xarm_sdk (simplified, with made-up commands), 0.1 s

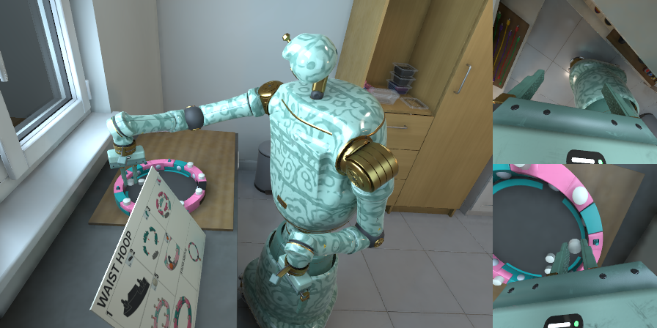R 620 -269 866, 0 1 -100, 100 -1 0, 23. L 254 237 690, 0 0 -100, 0 -100 0, 110. Base. Camera 697 665 1533, -42 -73 -54, -89 45 8
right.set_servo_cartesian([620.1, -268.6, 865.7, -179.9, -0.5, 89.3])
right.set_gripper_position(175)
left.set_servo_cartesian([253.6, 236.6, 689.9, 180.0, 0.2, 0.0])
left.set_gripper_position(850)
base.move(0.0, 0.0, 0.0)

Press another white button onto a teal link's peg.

right.set_servo_cartesian([650.7, -279.5, 871.3, -180.1, -0.3, 89.3])
right.set_gripper_position(0)
left.set_servo_cartesian([253.9, 236.6, 689.7, 180.0, 0.3, 0.0])
base.move(0.1, 0.1, 0.0)
